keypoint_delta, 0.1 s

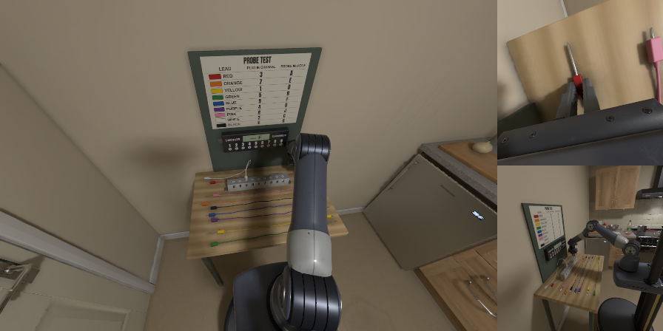R 297 734 675, 30 95 9, 13 5 -99, 12. Base. Head -8 45. Camera 1609, 0 71 71, 100 0 0

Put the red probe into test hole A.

R501492499496501488493500512 B500500500 E500500
